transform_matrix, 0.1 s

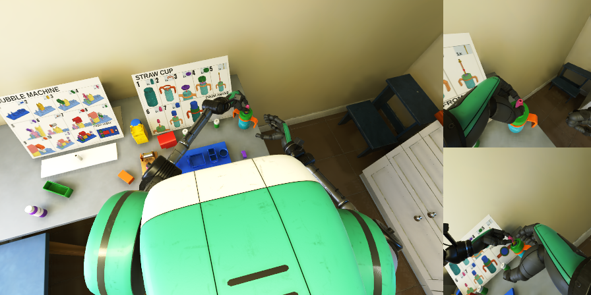R 518 -102 983, 32 92 -24, 94 -33 -1, 81, tips 15 -1 124, 21 95 125, 4 95 125, -13 95 122, -27 93 108. L 630 -31 951, 2 -64 -76, -100 -1 -2, 3, tips 17 -35 124, 16 -61 125, 6 -45 62, -10 -43 56, -22 -42 51. Base. Camera -17 25 1849, 44 4 -90, 9 -100 0
right matrix: 0.088 0.943 0.321 0.518 0.227 -0.332 0.915 -0.102 0.970 -0.008 -0.243 0.983; gripper: 0.081; thumb: 0.015 -0.001 0.124; index: 0.021 0.095 0.125; middle: 0.004 0.095 0.125; ring: -0.013 0.095 0.122; little: -0.027 0.093 0.108
left matrix: -0.002 -1.000 0.022 0.630 -0.765 -0.012 -0.644 -0.031 0.644 -0.018 -0.764 0.951; gripper: 0.003; thumb: 0.017 -0.035 0.124; index: 0.016 -0.061 0.125; middle: 0.006 -0.045 0.062; ring: -0.010 -0.043 0.056; little: -0.022 -0.042 0.051
base: 0.000 0.000 0.000

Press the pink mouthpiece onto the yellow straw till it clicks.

right matrix: 0.089 0.943 0.321 0.519 0.227 -0.332 0.915 -0.102 0.970 -0.009 -0.243 0.983; gripper: 0.082; ring: -0.013 0.096 0.122; little: -0.028 0.096 0.107
left matrix: -0.001 -1.000 0.019 0.629 -0.767 -0.012 -0.642 -0.030 0.642 -0.015 -0.767 0.942; gripper: 0.000; thumb: 0.018 -0.055 0.117; index: 0.019 -0.042 0.118; middle: 0.006 -0.044 0.063; ring: -0.010 -0.044 0.056
